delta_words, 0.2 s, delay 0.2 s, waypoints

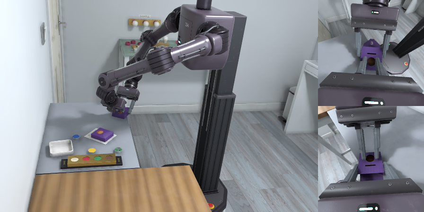R -128 757 1478, -23 71 -67, -95 0 32, 70. L -140 740 1446, 24 71 66, 94 0 -34, 24. Base. Camera 778, 4 44 90, 100 -8 0

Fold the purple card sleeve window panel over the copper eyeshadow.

R near 1 tipaway 0 L down 7 away 1 tipaway 0 B500500500
